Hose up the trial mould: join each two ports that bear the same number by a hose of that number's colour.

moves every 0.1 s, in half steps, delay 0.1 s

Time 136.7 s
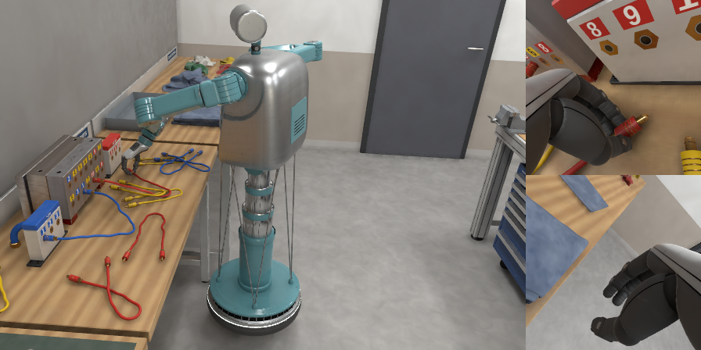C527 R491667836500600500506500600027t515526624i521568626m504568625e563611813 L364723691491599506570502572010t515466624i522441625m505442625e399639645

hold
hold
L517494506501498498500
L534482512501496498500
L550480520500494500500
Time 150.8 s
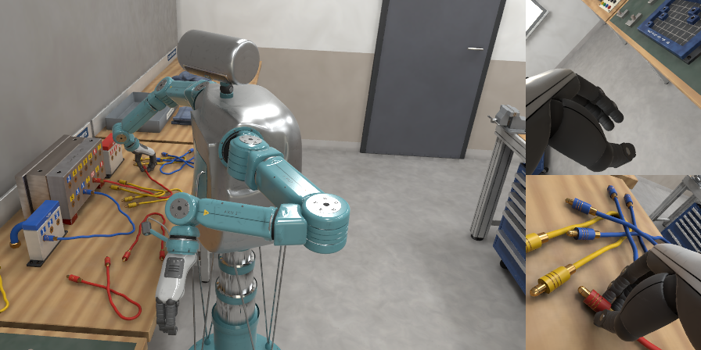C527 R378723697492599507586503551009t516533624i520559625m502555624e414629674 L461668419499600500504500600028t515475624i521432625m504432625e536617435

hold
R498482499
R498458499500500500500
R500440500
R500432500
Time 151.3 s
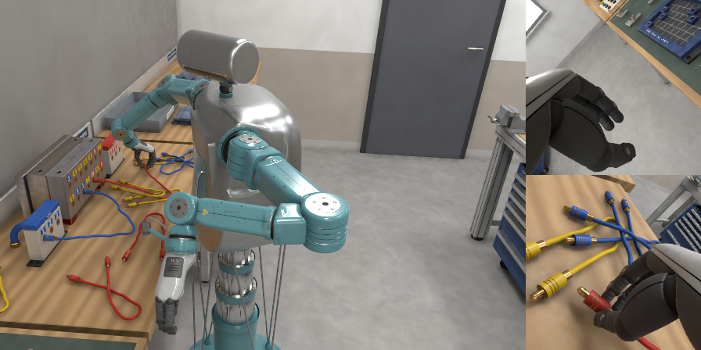C527 R378716697492599507586503551009t516533624i520559625m502555625e417625677 L461668419499600500504500600028t515475624i521432625m504432625e536617435

R499420504501494498500
R497414509501484498500
R496434518501468498500
R494462523501454498500t504540480i499473487
R493484527500448500500
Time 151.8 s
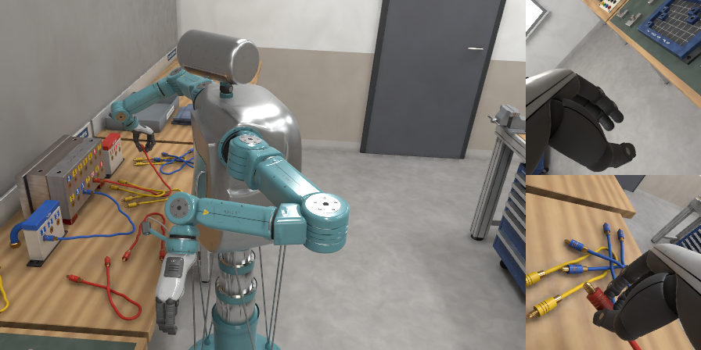C527 R377699700492599506573502568009t517533624i521559625m502555625e427618683 L461668419499600500504500600028t515475624i521432625m504432625e536617435

R492496529499446502500
R492502529499446502500
R492504529500446500500
R492506529500446500500
R490508528498448499500
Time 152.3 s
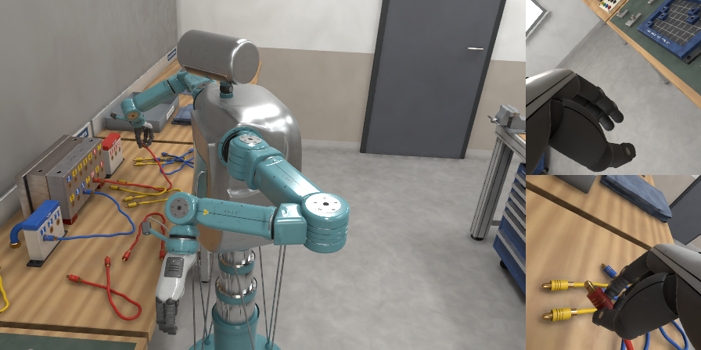C527 R375699708489599501532503595008t518534624i521560625m502555624e436616686 L461668419499600500504500600028t515475624i521432625m504432625e536617435

R487516525498452499500
R482524521499460502500
R478534514499470502500
R476538507500480500500
R484526503500488500500
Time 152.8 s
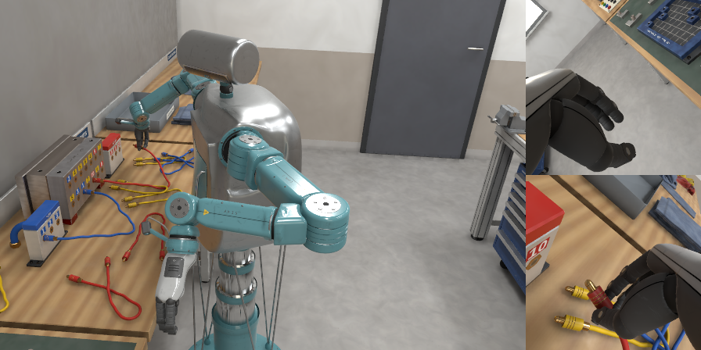C527 R370706712490599496500504600008t519534624i520560626m502554624e436616686 L461668419499600500503500600028t515475624i521432625m504432625e536617435

hold
hold
R500498500
hold
hold
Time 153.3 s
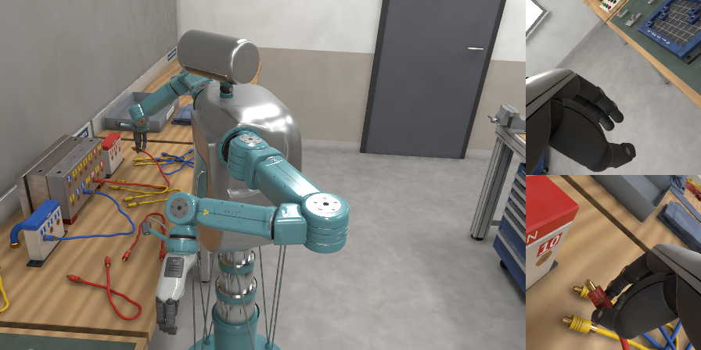C527 R369707712490599496498504600008t519534624i520560626m502554624e435617686 L461668419499600500503500600028t515475624i521432625m504432625e536617435

hold
R497500501
hold
hold
hold
R485500499501490498500
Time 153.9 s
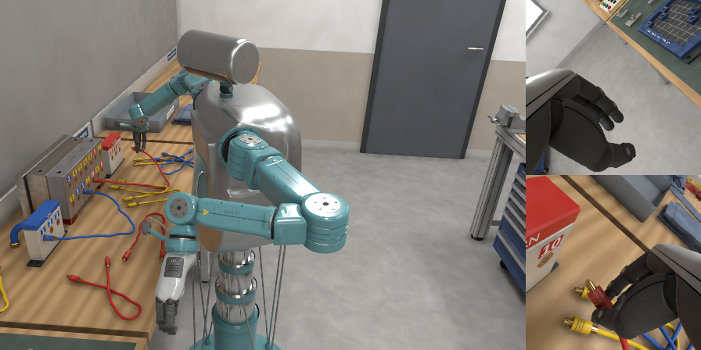C527 R369707712490599496498504600008t520534624i520560626m502554624e435617686 L461668419499600500504500600028t515475624i521432625m504432625e536617435

R470500500501480498500
R464502500501476496500
R468502501501478496500
R480500502501486498500
hold
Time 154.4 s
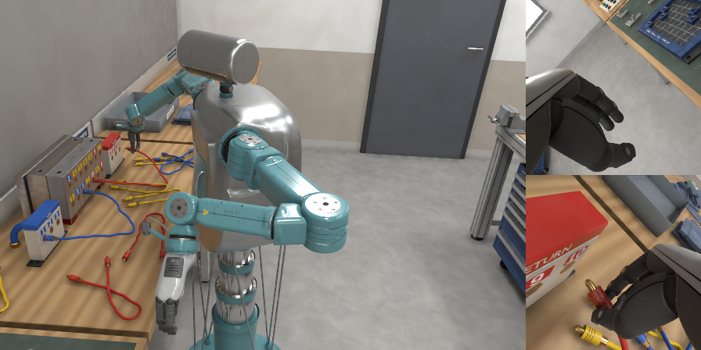C527 R362708712493600495482503598008t520534624i520560626m502554624e431618684 L461668419499600500504500600028t515475624i521432625m504432625e536617435

hold
R500500500
R498500499
R485504499500498500500
R475510500500496500500
R472508501
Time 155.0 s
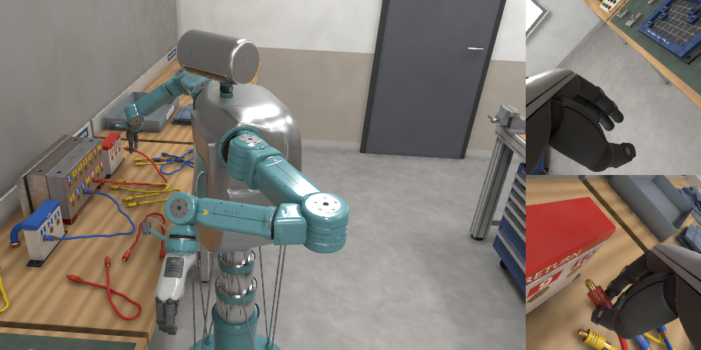C527 R360708712493600495480503598008t520534624i520560626m502554624e428619683 L461668419499600500504500600028t515475624i521432625m504432625e536617435

R478502501
R481496500
R482492498499502502500
R479490495
R477488494499502504500i499471486m503487494
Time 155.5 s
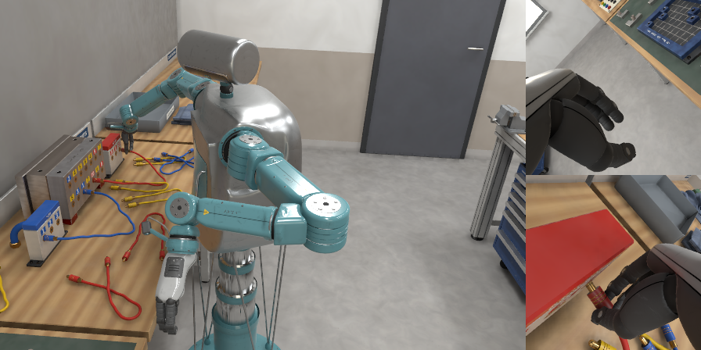C527 R355708713494600495481504598008t519533624i520560626m502554624e425621682 L461668419499600500504500600028t515475624i521432625m504432625e536617435

R480490495
R481490493
hold
Rt502541478i499471486
R484494492499500504500t502540480
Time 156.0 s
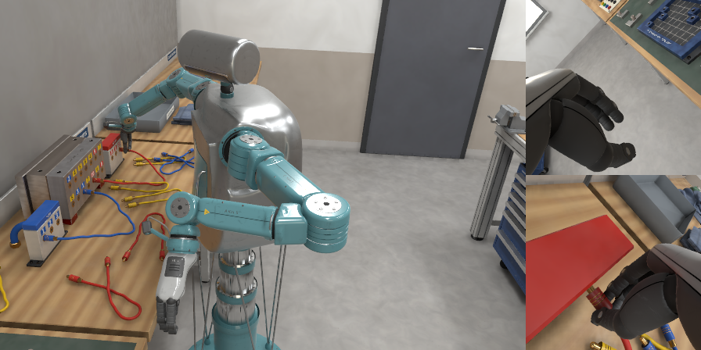C527 R355708713494600495482504598008t519533624i520559626m504553624e424621681 L461668419499600500504500600028t515475624i521432625m504432625e536617435

Rt500530487i500480491m501494496
Rt497510496i500496497m500506499
R482494491t496494500i500508500m500514501
Rt496492500i499509499m500514501
Rt499491500i500508499m500513501
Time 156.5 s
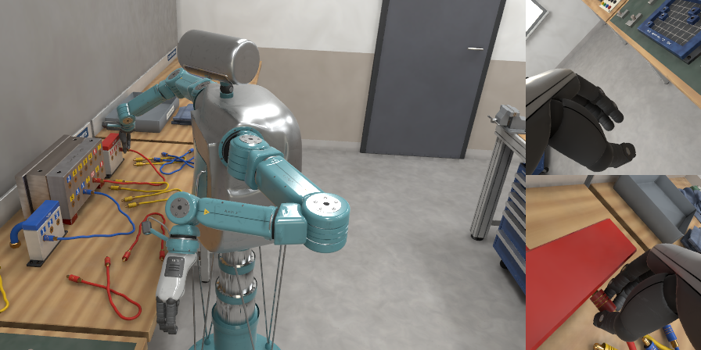C527 R352707712492600495482504598021t515529624i521567626m504565625e423621681 L461668419499600500503500600028t515475624i521432625m504432625e536617435

Rm500505500
Rt500498500i500503500m500501500
R502500501500502500500
R511502504501512503500i500499500
R521502505500524506500i500498500m500499500
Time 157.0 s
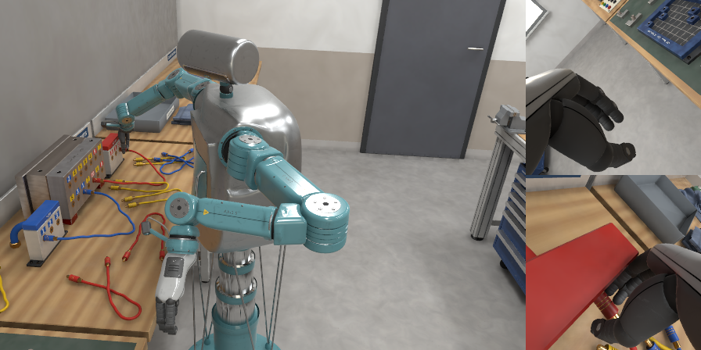C527 R353707712491599495485504599031t515524624i521571625m504569625e424621681 L461668419499600500503500600028t515475624i521432625m504432625e536617435

R528504506499530508500
R528504504500530506500
R518502502501520503500i500499500
hold
hold
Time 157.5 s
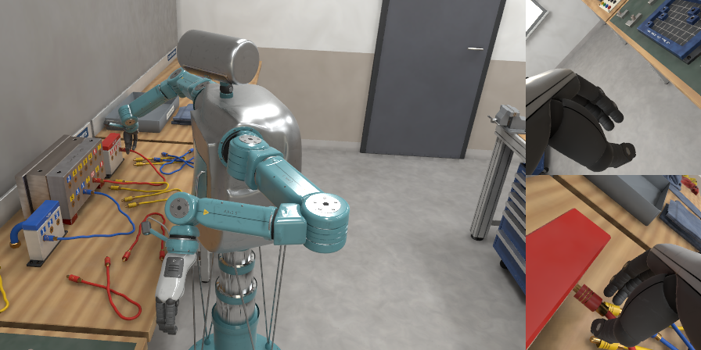C527 R358708713486599498505503600029t515524624i521569625m504569625e426621682 L461668419499600500504500600028t515475624i521432625m504432625e536617435

Rt500502500i500499500m500498500
Rt500505500i500497500m500495500
hold
Rt500504500i500497500m500495500
Rt500504500i500497500m500495500
Rt500504500i500497500m500495500
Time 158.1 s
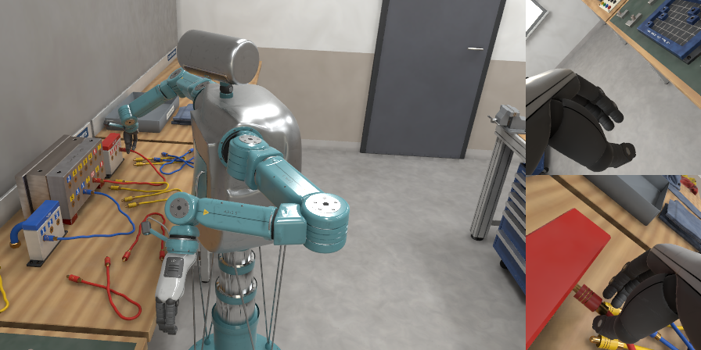C527 R358708713486599497505503600020t515529624i521566625m504563625e426621682 L461668419499600500504500600028t515475624i521432625m504432625e536617435

Rt500499500i500497500m500495500
Ri500497500m500495500
Ri500496500m500495500
Rm500495500
Ri500496500m500495500
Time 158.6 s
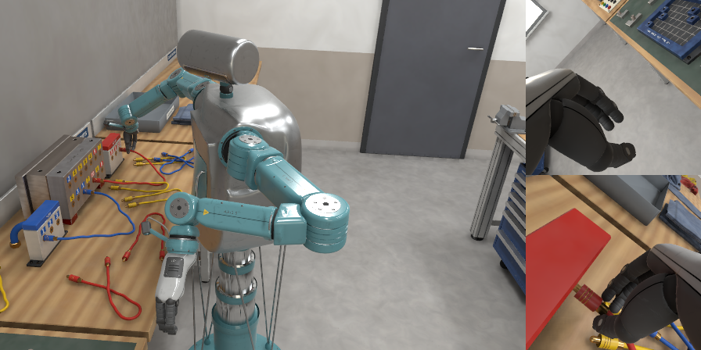C527 R358708713486599497505503600014t515529624i521561625m504555625e426621682 L461668419499600500504500600028t515475624i521432625m504432625e536617435

Ri500496500m500496500
Ri500496500
Ri500496500m500497500
Ri500496500m500495500
Ri500496500
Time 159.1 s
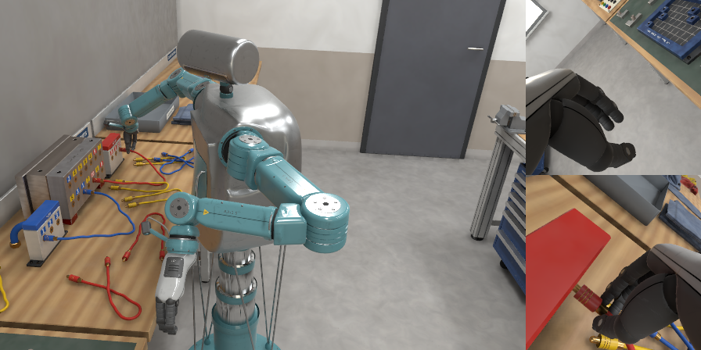C527 R358708713486599498505503600010t515528624i521555625m504551626e426621682 L461668419499600500504500600028t515475624i521432625m504432625e536617435

Rt500503500i500499500m500499499
Rt502518496i499491497m500495497
Rt503526492i499486494m501492495
R500500500
Rt503524492m501491495
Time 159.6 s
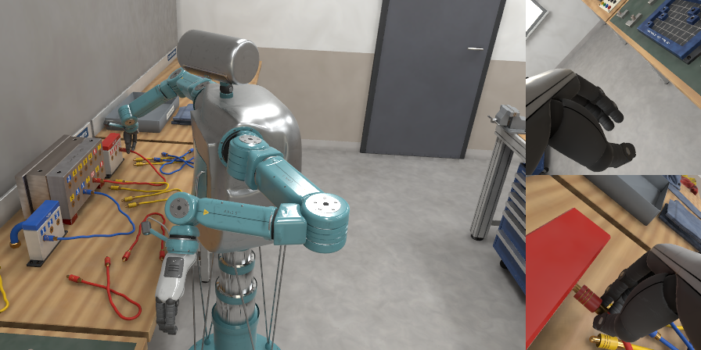C527 R358708713486599497505503600006t515530625i521553625m505549626e426621682 L461668419499600500504500600028t515475624i521432625m504432625e536617435

hold
hold
R497498503498500493500i499486494
R494496506498500487500
R488496504500500489500
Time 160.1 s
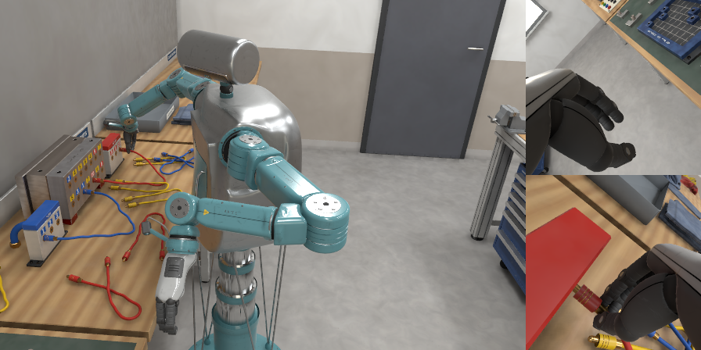C527 R358707713491600497505504600005t515530625i522552625m506550626e424621681 L461668419499600500504500600028t515475624i521432625m504432625e536617435

R484496498t503528489i498484492m499489494
R480498495499498502500t504533486i498481490m499487493
R477498494498498506500t504537484i497479489m499486492
R473496493498498506500t505540480i498476487m498485491
R469496491t507544477i498473485m501483490
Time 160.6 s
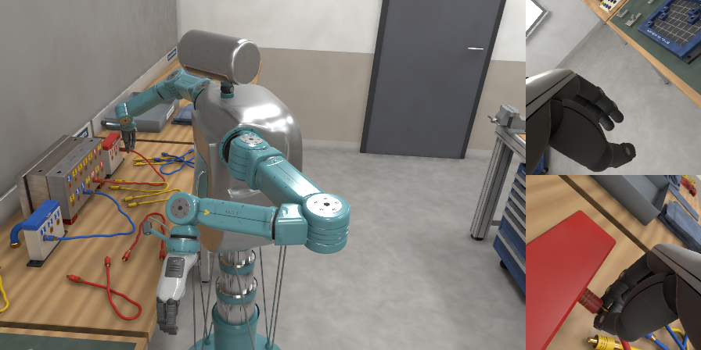C527 R357707713493600497505504600004t514531624i521552625m503549626e422622680 L462668419499600500504500600028t515475624i521432625m504432625e536617435

Rt507546475i497471483m502482489
R474498491
R492500497499498502500t507546475i497470483
R506502502500500500500
R508502503
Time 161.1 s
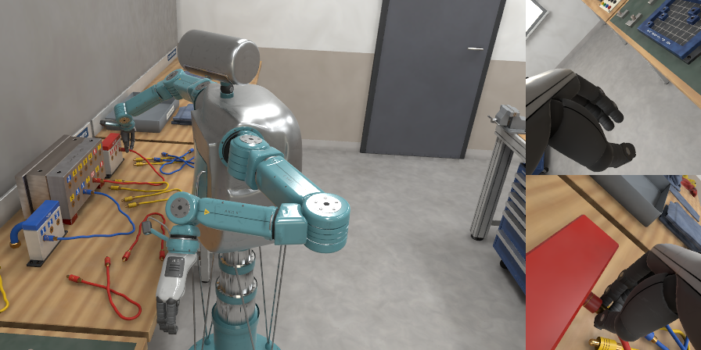C527 R356707713493600497505504600004t514531624i521552626m504550626e422622680 L461668419499600500503500600028t515475624i521432625m504432625e536617435

hold
hold
hold
R500500500t506543478i497474485m501485490
R500498500t503526490i499490494m500498495
R508480501t501503499i500512501m500515500
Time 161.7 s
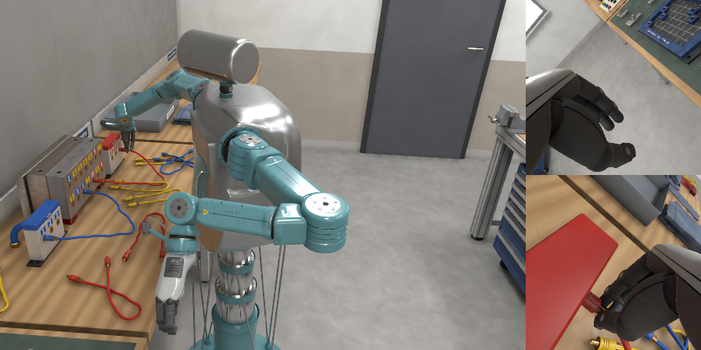C527 R357707713493600497505504600004t514531624i521552626m504550626e422622680 L461668419499600500503500600028t515475624i521432625m504432625e536617435

R522460499t501494500i501516500m500515500
R548448502504500499500t500491500i500515499m500517499
R567454496506500500500t500490501i499509499m500509499
R582470497t500496501i499503500m500504500
R587482495503500499500t500499500
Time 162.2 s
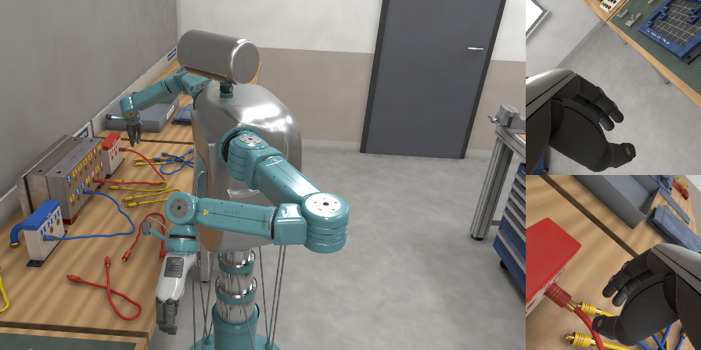C527 R367697713493600500505501600029t515525624i521569625m504569625e437615687 L461668419499600500504500600028t515475624i521432625m504432625e536617435

R597492496m500499500e583474519
R601498496i500499500m500499500e586476514
R587500495
R563500497
R532502499
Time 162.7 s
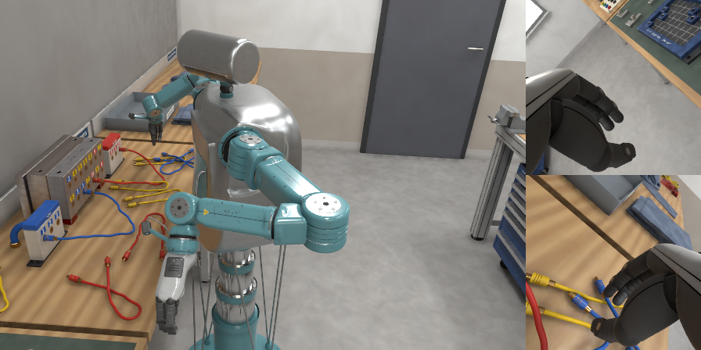C527 R391696712493600501505500600028t515525624i521568625m504568625e456608690 L461668419499600500503500600028t515475624i521432625m504432625e536617435

hold
hold
hold
B499499501
B493496507
B483490519
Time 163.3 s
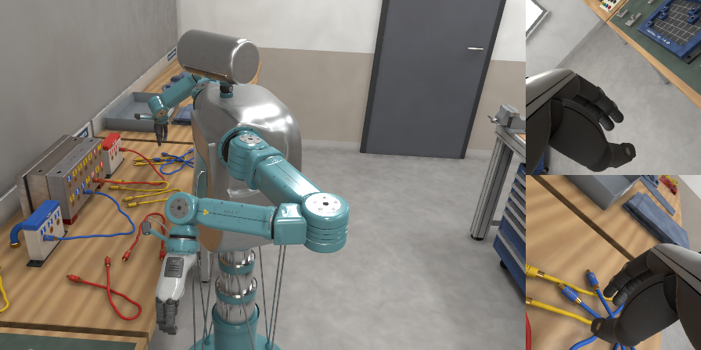C527 R393696712494600501504500600028t515525624i521568625m504568625e457608690 L462668419499600500503500600028t515475624i521432625m504432625e537617437

B471482533
B461475545
B454470553
B451467557
B451467557
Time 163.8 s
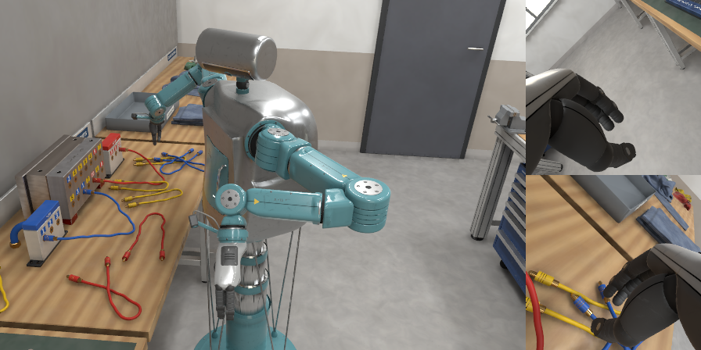C527 R385696714494600500489500599028t515525624i521568625m504568625e450608703 L498668435499600500488500599028t515475624i521432625m504432625e573617467

B454469553
B460474547
B468480537
B479487524
B491494510
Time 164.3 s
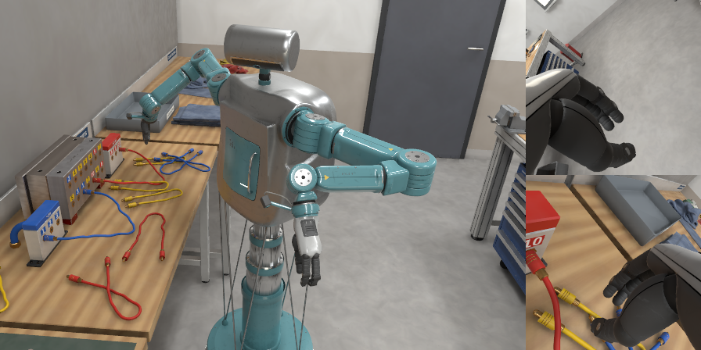C527 R376696715494600498472500596028t515525624i521568625m504568625e442608715 L535668461499600499471500596028t515475624i521432625m504432625e601617501

hold
hold
hold
hold
hold
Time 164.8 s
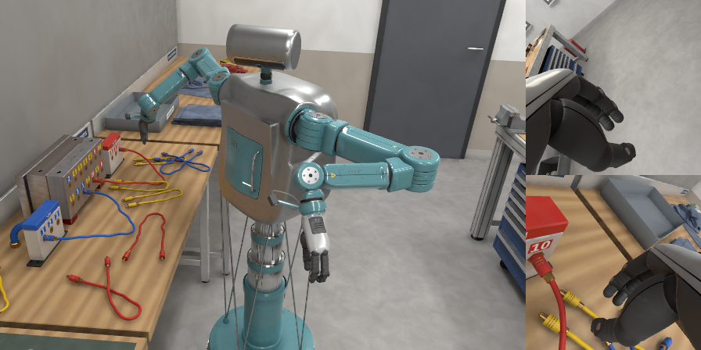C527 R375696714494600498471500596028t515525624i521568625m504568625e442608715 L536668461499600500470500595028t515475624i521432625m504432625e601617501

hold
hold
R505502468500498500500
R509504433500494500500
R509504401502492501500
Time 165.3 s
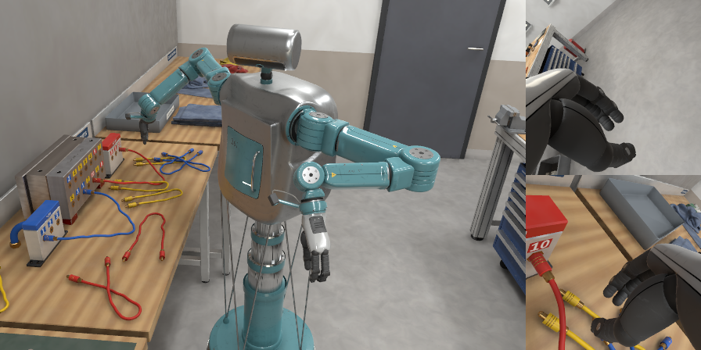C527 R375696710494600498470500595028t515525624i521568625m504568625e440608714 L536668462499600500470500595028t515475624i521432625m504432625e601617501

R512506381500492500500
R516506372500490500500
R516508372500490500500
R516508372500490500500
R514506371500490500500
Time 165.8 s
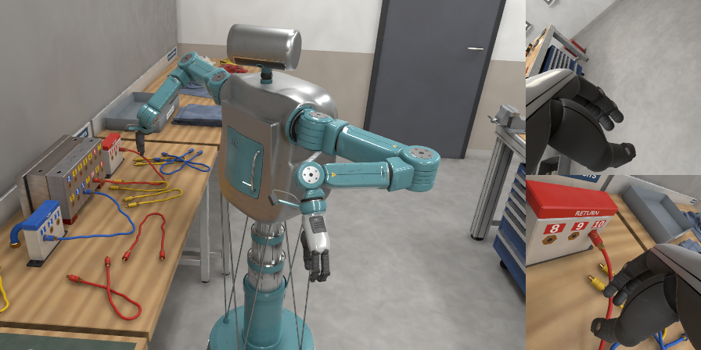C527 R379698679493600498462499593028t515525624i521568625m504568625e425614706 L536668462499600500470500595028t515475624i521432625m504432625e601617501

R516506372500490500500
R515508374500490500500
R515506386500490500500
R511506402500492500500e446528426
R509504420499494502500e457518436
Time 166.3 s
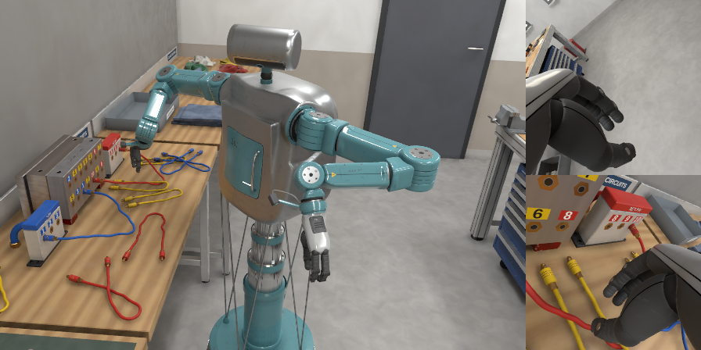C527 R383699647493600498454498589028t515525624i521568625m504568625e408624688 L536668462500600500470500595028t515475624i521432625m504432625e601617501

R507502439499496502500
R506502466
hold
hold
hold
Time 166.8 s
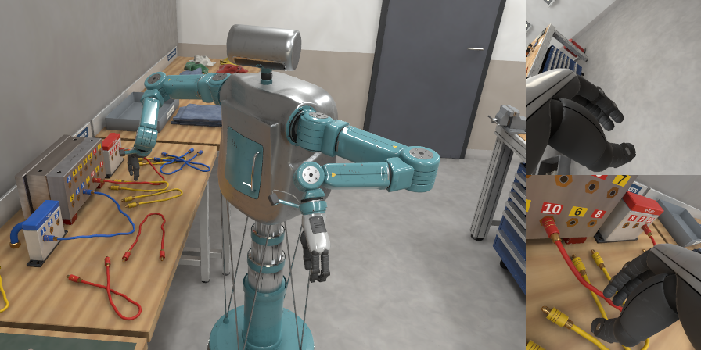C527 R384700636492600498452498588028t515525624i521568625m504568625e403626681 L536668462499600500470500595028t515475624i521432625m504432625e601618502

R491526495499496502500
R484552490499492504500
R484564490
R487560493497496501500
R493556495
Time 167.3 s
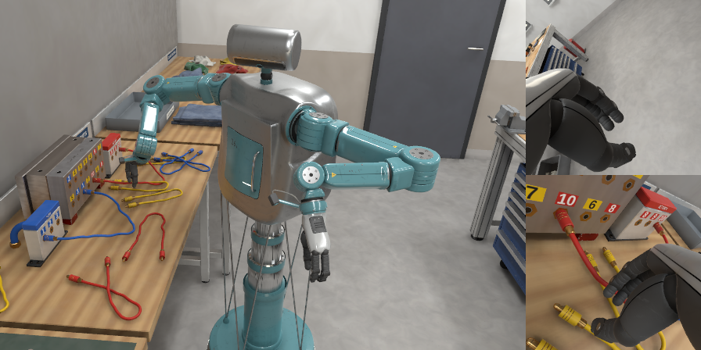C527 R381710634491600497449498586028t515525624i521568625m504568625e402631677 L536668462499600500470500595028t515475624i521432625m504432625e601618502

R494554498
R494552498
R496544499e497516480
R498526499
hold
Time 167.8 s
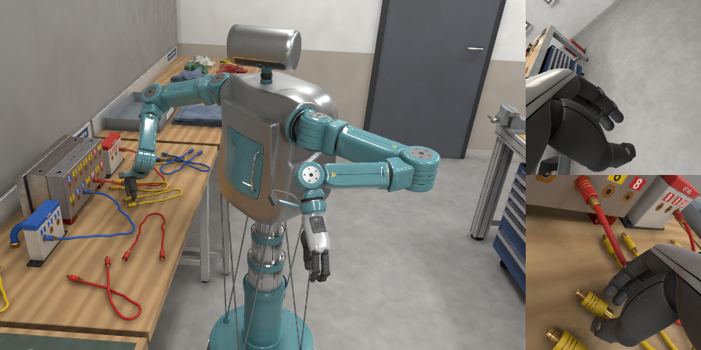C527 R380723634491599496448498586028t515525624i521568625m504568625e402636673 L536668462499600500470500595028t515475624i521432625m504432625e601617502

hold
R500502500t500502500i500497500m500497500
Rt500504500i500495500m500495500
Ri500495500
Rt500504500i500495500m500495500
Rt500503500i500495500m500495500
